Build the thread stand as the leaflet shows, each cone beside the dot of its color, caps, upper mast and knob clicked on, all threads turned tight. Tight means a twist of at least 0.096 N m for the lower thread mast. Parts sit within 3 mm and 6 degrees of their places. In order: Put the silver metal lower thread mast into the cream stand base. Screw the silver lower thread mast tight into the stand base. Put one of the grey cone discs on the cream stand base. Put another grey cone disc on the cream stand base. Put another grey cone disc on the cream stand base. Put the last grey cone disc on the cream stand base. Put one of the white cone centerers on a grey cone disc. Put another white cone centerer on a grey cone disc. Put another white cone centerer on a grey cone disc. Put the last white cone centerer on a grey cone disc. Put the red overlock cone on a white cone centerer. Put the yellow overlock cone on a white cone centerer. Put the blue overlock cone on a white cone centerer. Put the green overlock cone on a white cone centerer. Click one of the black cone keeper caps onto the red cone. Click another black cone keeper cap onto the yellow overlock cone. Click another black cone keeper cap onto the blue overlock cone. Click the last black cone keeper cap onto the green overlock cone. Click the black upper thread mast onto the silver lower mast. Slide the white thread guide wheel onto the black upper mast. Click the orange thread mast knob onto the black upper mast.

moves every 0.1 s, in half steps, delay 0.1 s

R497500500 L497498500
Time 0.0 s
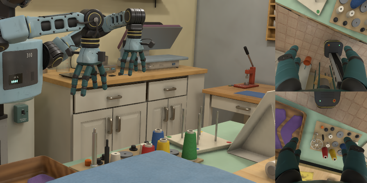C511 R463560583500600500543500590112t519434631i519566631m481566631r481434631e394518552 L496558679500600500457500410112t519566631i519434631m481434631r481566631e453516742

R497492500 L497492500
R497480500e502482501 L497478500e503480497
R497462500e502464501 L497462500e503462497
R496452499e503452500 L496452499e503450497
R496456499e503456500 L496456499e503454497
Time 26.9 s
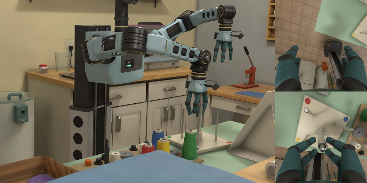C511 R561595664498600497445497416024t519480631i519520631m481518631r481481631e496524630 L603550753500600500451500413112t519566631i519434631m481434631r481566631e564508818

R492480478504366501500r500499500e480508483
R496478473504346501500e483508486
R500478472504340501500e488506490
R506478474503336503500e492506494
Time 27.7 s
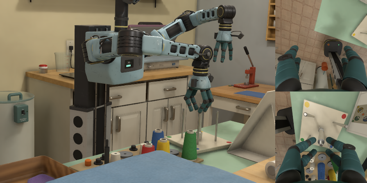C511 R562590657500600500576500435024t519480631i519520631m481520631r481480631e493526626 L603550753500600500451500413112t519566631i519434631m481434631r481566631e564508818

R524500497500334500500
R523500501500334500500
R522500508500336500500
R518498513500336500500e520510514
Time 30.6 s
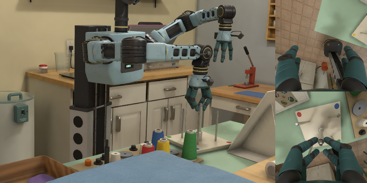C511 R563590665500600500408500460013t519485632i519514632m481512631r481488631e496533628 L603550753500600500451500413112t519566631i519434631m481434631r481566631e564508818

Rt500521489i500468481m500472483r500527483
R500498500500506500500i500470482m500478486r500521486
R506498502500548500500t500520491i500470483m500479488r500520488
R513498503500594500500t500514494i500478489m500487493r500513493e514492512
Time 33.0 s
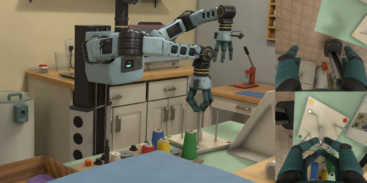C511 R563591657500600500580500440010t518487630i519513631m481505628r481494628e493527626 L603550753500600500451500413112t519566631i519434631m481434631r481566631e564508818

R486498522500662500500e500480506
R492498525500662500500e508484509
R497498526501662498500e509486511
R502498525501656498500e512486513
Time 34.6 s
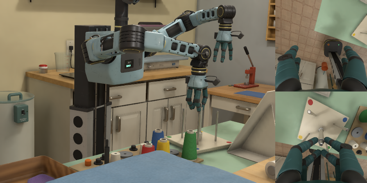C511 R561591663499600501446500416013t518485631i519515632m481506629r481493629e494522628 L603550753500600500451500413112t519566631i519434631m481434631r481566631e564508818

Rt500496500m500510502r500491502
Rt500499500i500502500m500508502r500492502
R496498499500492500500m500505501
R494498492500452500500m500503501
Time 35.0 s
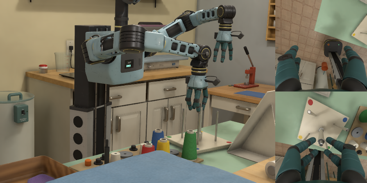C511 R561591663500600501446500416025t518480631i519520631m481516630r481483630e494522628 L603550753500600500451500413112t519566631i519434631m481434631r481566631e564508818

R493498486500406500500
R494500479500366500500r500499500e491514489
R497500476500348500500m500501500e492514491
R501500474500340500500e494514492
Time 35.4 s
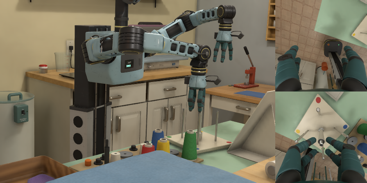C511 R561590662499600500481500402024t518480631i519520631m481519631r481481631e493524627 L603550753500600500451500413112t519566631i519434631m481434631r481566631e564508818

R505498475500338500500e501516496
R511498478500338500500e504518498
R515498482500338500500e509516502
R519500487500338500500e513516506
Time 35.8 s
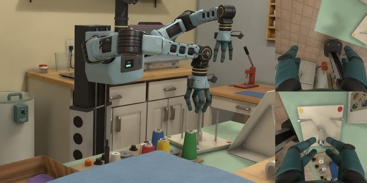C511 R562590658500600500562500422024t518480631i519520631m481520631r481480631e493526626 L603550753500600500451500413112t519566631i519434631m481434631r481566631e564508818

R522500492500338500500e518514510
R523500498500338500500e521512512
R521498502500338500500e522512514
R520498507500338500500e524512515
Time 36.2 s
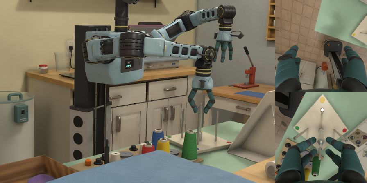C511 R565591656500600500600500497024t518480631i519520631m481520631r481480631e495528627 L603550753500600500451500413112t519566631i519434631m481434631r481566631e564508818

R518498513500336500500e520510514
R516500516500336500500e521510515
R512500520500336500500e520512514
R506500524500338500500e518510513
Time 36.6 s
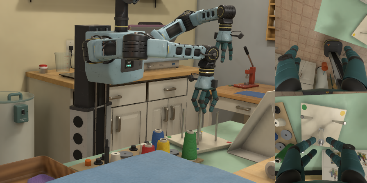C511 R568590658500600500574500567024t518480631i519520631m481520631r481480631e498529629 L603550753500600500451500413112t519566631i519434631m481434631r481566631e564508818

R502500525500338500500e511508509
R497500526500338500500e508506506
R491498524500338500500e503506503
R486498522500338500500e498504499
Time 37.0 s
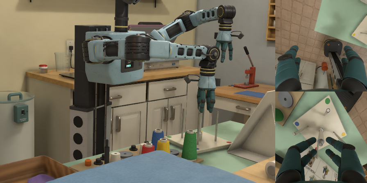C511 R570591662500600500486500599024t518480631i519520631m481520631r481480631e500531631 L603550753500600500451500413112t519566631i519434631m481434631r481566631e564508818

R482498519500338500500
R477498515500338500500
R474500509500338500500
R472500505500338500500e485504487
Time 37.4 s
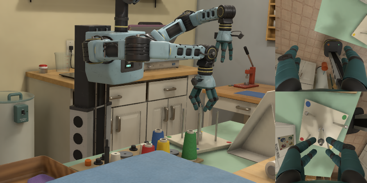C511 R568590665500600500421500562024t518480631i519520631m481520631r481480631e499532630 L603550753500600500451500413112t519566631i519434631m481434631r481566631e564508818

R473500501500346500500
R479498498500386500500
hold
R493498499500472500500
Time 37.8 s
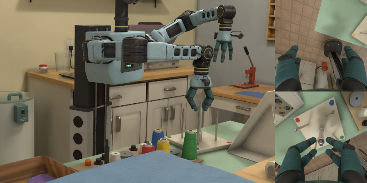C511 R564591665501600500403501474024t518480631i519520631m481520631r481480631e497532628 L603550753500600500451500413112t519566631i519434631m481434631r481566631e564508818

hold
hold
hold
Rt500505500i500494500m500494500r500506500
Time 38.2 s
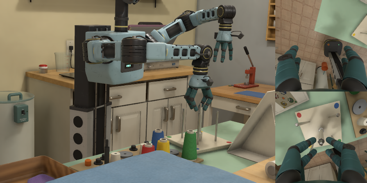C511 R564590665500600500407500463024t518480631i519520631m481520631r481480631e496533628 L603550753500600500451500413112t519566631i519434631m481434631r481566631e564508818

Rm500490500r500510500
R498500499t500505500i500494500m500495500r500505500
Rt500505500i500494500m500495500r500505500
Rt500503500i500498499m500499500r500501500
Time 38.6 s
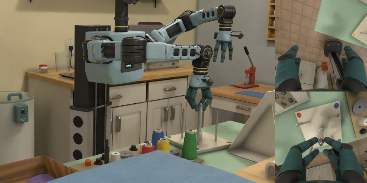C511 R564590665500600500407500463014t518485631i519515632m481513631r481487631e496533628 L603550753500600500451500413112t519566631i519434631m481434631r481566631e564508818

Rt500509496i500484493m500486494r500514494
Rt500516491i500472484m500475486r500525486
Rt500519490i500469482m500474484r500526484
R497498500500508500500t500517491i500471483m500480487r500520487
R504498501500548500500t500518491i500470482m500478486r500522486
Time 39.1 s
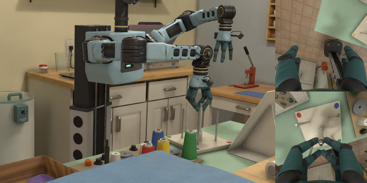C511 R564591665500600500407500463010t518487630i519513631m481505628r481495628e496533628 L603550753500600500451500413112t519566631i519434631m481434631r481566631e564508818

R513498503500596500500i500469482
R518498500500634500500t501519490i500468481m500477485r500523485e518494515
R521498497500654500500e520492517
R521498491498660499500e512490513
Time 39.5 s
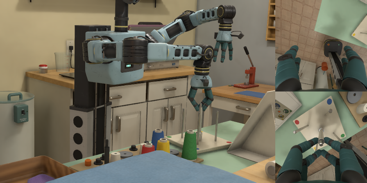C511 R565591666500600500400500500010t518488630i519513631m481505628r481495628e498533629 L603550753500600500451500413112t519566631i519434631m481434631r481566631e564508818

R519498487498662499500e514496512
R515498482498662499500e511498509
R511498478498662499500e502494504
R505498475498664499500e503496503
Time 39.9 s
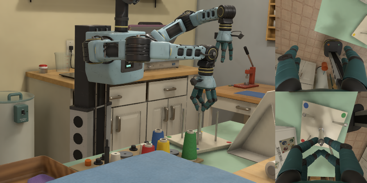C511 R569591664500600500435500576009t519487630i519513631m481505628r481495628e500532631 L603550753500600500451500413112t519566631i519434631m481434631r481566631e564508818

R501498474498664499500e494492498
R495498475501664498500e494492495
R489498475501662498500e491492492
R484498479500662500500t500520490i500468480m500476484r500524484e485492490
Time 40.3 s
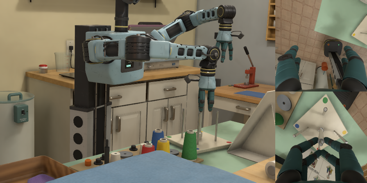C511 R570591661500600500506500600009t519487630i519513631m481505628r481495628e499530630 L603550753500600500451500413112t519566631i519434631m481434631r481566631e564508818

R479498482500662500500e483490489
R476498485500664500500
R474498491500664500500
R471498497500664500500
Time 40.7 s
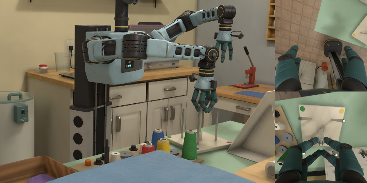C511 R568591657500600500580500560009t519487630i519513631m481505628r481495628e496529628 L603550753500600500451500413112t519566631i519434631m481434631r481566631e564508818

R472498502500664500500e482486490
R472498508500664500500
R476498513500662500500
R479498516500662500500
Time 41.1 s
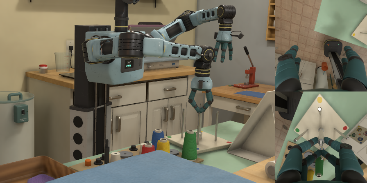C511 R564591657500600500594500466009t519487630i519513631m481505628r481495628e493527626 L603550753500600500451500413112t519566631i519434631m481434631r481566631e564508818

R482498521500662500500e500488503
R488498524500664500500e505486507
R494498526500664500500e507478511
R498498527501664498500
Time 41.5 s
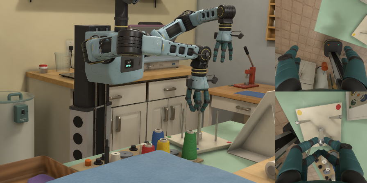C511 R561591659500600500535500406009t519487630i519513631m481505628r481495628e493525626 L603550753500600500451500413112t519566631i519434631m481434631r481566631e564508818

R503498524501656498500
R504498517500614500500
R502498510500568500500
hold
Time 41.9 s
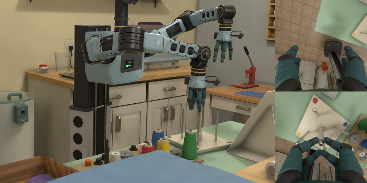C511 R561591663500600500455500411009t519487630i519513631m481505628r481495628e494523628 L603550753500600500451500413112t519566631i519434631m481434631r481566631e564508818

hold
hold
hold
Rt500515493i501475486m500481489r500519489
Rt500505498i500491497m500493497r500507497
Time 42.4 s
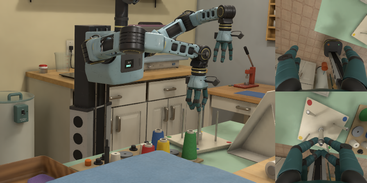C511 R561591664500600500444500417009t519487630i519513631m481505628r481495628e494523628 L603550753500600500451500413112t519566631i519434631m481434631r481566631e564508818

Rt500499500i500501500m500501500r500499500
Rt500497500i500503500m500503500r500497500
Rt500495500i500505500m500505500r500495500
Rt500494500i500505499m500509501r500491501
Rt500496501i500504500m500510502r500490502
Ri500502500m500508502r500492502
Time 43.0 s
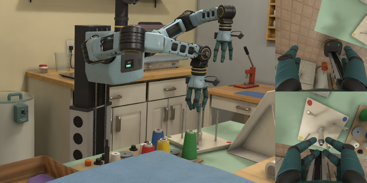C511 R562591664500600500444500417022t519481630i519519631m481513629r481487629e494523628 L603550753500600500451500413112t519566631i519434631m481434631r481566631e564508818

R496498499500492500500m500505501r500495501
R495498493500452500500m500503501r500497501
R492498485500404500500e491504492
R492500478500366500500
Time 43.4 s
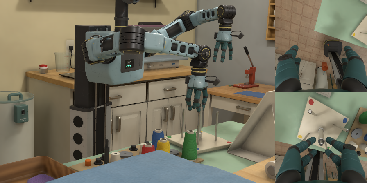C511 R561591663500600500454500411024t519480631i519520631m481519631r481481631e494523628 L603550753500600500451500413112t519566631i519434631m481434631r481566631e564508818

R495500475500346500500m500501500r500499500
R501500474500340500500
R505498475500338500500e497514495
R511498478500336500500e501512498
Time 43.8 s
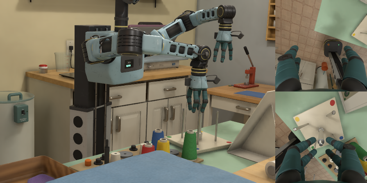C511 R561591659500600500532500405024t519480631i519520631m481520631r481480631e493525626 L603550753500600500451500413112t519566631i519434631m481434631r481566631e564508818

R515498482500336500500e506510502
R519500487500336500500e513514506
R522500492500336500500e518514510
R523500498500336500500e521514512
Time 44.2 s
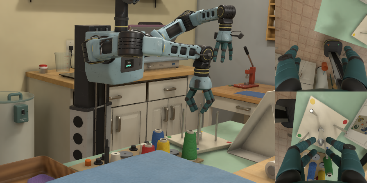C511 R563591657500600500589500454024t519480631i519520631m481520631r481480631e493527626 L603550753500600500451500413112t519566631i519434631m481434631r481566631e564508818

R523500501500336500500e522514514
R522498508500336500500e526514516
R519498511500338500500e521510515
R516498516500338500500e521510515
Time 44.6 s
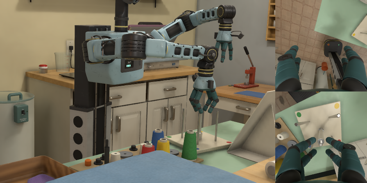C511 R568591657500600500587500549024t519480631i519520631m481520631r481480631e496529628 L603550753500600500451500413112t519566631i519434631m481434631r481566631e564508818

R512500520500338500500e521510515
R506500524500336500500e518512513
R501500527500336500500e517510511
R497500526500336500500e508506506
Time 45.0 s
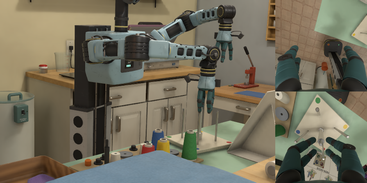C511 R570591660499600500519500598024t519480631i519520631m481520631r481480631e499530630 L603550753500600500451500413112t519566631i519434631m481434631r481566631e564508818

R491498524500336500500e503504503
R486498522500336500500e500504500
R482498519500338500500e495504496
R477500515500338500500
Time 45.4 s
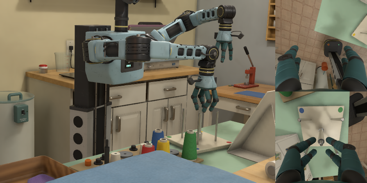C511 R569591663500600500445500584024t519480631i519520631m481520631r481480631e500531631 L603550753500600500451500413112t519566631i519434631m481434631r481566631e564508818

R474500509500338500500
R472500505500336500500
R473498501500344500500e483506486
R479498498500386500500
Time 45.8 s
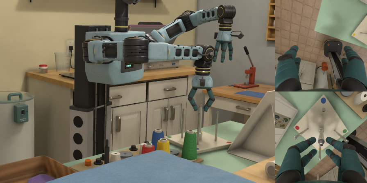C511 R566591666500600500400500501024t519480631i519520631m481520631r481480631e498533629 L603550753500600500451500413112t519566631i519434631m481434631r481566631e564508818

R487498497500434500500
hold
hold
hold
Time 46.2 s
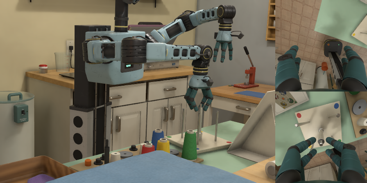C511 R564591665500600500407500463024t519480631i519520631m481520631r481480631e496533628 L603550753500600500451500413112t519566631i519434631m481434631r481566631e564508818

hold
Rt500506500i500494500m500495500r500506500
R497500500500500500500t500503499i500496499m500496499r500504499
Rt500510496i500484494m500484494r500516494
Rt500505500i500496500m500496500r500504500
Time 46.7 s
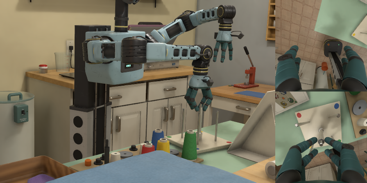C511 R564591665500600500407500462016t519484631i519516630m481516630r481484630e496533628 L603550753500600500451500413112t519566631i519434631m481434631r481566631e564508818

R497498500t500500501i500503501
Rt500496501i500503501m500501503r500499503
Rt500501500i500498500m500501501r500499501
Rt500512495i500482493m500486493r500514493
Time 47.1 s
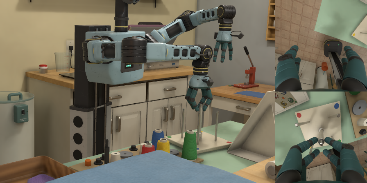C511 R564591665500600500407500462017t519484631i519517631m481512631r481488631e497533628 L603550753500600500451500413112t519566631i519434631m481434631r481566631e564508818

Rt500521490i500470484m500474484r500527484
Rt500523487i500465478m500470479r500530479
R500498500500508500500m500475483r500525483
R504498501500548500500t500522489m500475483r500525483
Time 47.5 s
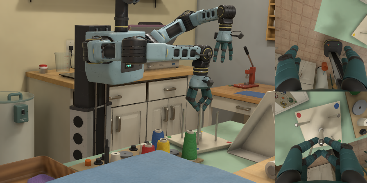C511 R564591665500600500407500462009t519488629i519513630m481505627r481495627e497533628 L603550753500600500451500413112t519566631i519434631m481434631r481566631e564508818

R512498502500594500500
R518498500500634500500e517496514
R521498497500654500500e520492517
R521498491498660499500e512490513
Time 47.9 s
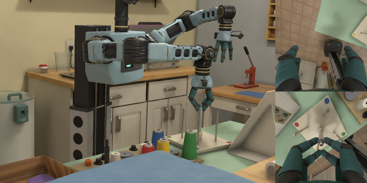C511 R566591665499600500400499509009t519488630i519513630m481505627r481495627e498533629 L603550753500600500451500413112t519566631i519434631m481434631r481566631e564508818

R519498487498662499500e509492511
R515498482498662499500e511496509
R512498479498664499500e506498505
R507498477498664499500e503496503
